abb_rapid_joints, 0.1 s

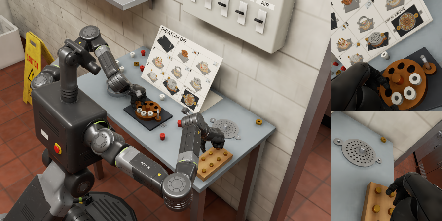R joints 136 87 -122 126 62 -74 61, 441 -398 70, 0 0 -100, 95 -32 0, 37, tips 15 11 124, 15 82 126, 6 44 74, -10 40 66, -22 39 60. L joints 113 19 -97 129 66 -97 118, 396 21 63, 0 0 -100, -99 -15 0, 21, tips 16 -20 124, 16 -69 126, 6 -44 64, -10 -42 58, -22 -41 52. Torso joints 185. Base. Camera -430 -1054 1245, 51 54 -67, 73 -68 0
T_ROB_R: MoveAbsJ [135.9,87.4,-121.5,126.3,62.3,-73.6,61.2], vmax, fine, tool0;
T_ROB_R: g_MoveTo 36.8;
T_ROB_R: Set_thumb [14.5,11.2,124.3];
T_ROB_R: Set_index [14.9,82.4,125.7];
T_ROB_R: Set_middle [6.1,43.6,74.1];
T_ROB_R: Set_ring [-9.8,40.2,65.7];
T_ROB_R: Set_little [-21.5,39.0,59.8];
T_ROB_L: MoveAbsJ [112.8,19.2,-97.4,128.8,65.5,-97.1,117.8], vmax, fine, tool0;
T_ROB_L: g_MoveTo 21.2;
T_ROB_L: Set_thumb [16.1,-20.5,124.3];
T_ROB_L: Set_index [16.2,-69.2,125.9];
T_ROB_L: Set_middle [6.2,-44.2,64.3];
T_ROB_L: Set_ring [-10.0,-42.2,57.8];
T_ROB_L: Set_little [-21.6,-40.9,52.1];
Set_torso [185.3];
Set_base [0.0,0.0,0.0];

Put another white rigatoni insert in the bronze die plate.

T_ROB_R: MoveAbsJ [136.0,87.4,-121.4,126.4,62.4,-73.8,61.1], vmax, fine, tool0;
T_ROB_R: g_MoveTo 37.3;
T_ROB_R: Set_thumb [14.7,10.6,124.3];
T_ROB_R: Set_index [14.9,82.6,125.8];
T_ROB_R: Set_middle [6.4,43.4,74.0];
T_ROB_R: Set_ring [-9.8,40.2,65.5];
T_ROB_R: Set_little [-21.3,39.0,59.8];
T_ROB_L: MoveAbsJ [114.2,25.0,-98.0,130.0,65.4,-94.7,113.4], vmax, fine, tool0;
T_ROB_L: g_MoveTo 42.4;
T_ROB_L: Set_thumb [15.0,-4.7,124.4];
T_ROB_L: Set_index [15.2,-86.2,125.4];
T_ROB_L: Set_middle [6.2,-42.8,71.6];
T_ROB_L: Set_ring [-10.0,-40.6,63.6];
T_ROB_L: Set_little [-21.2,-39.6,57.1];
Set_torso [184.3];
Set_base [-0.1,0.0,0.0];
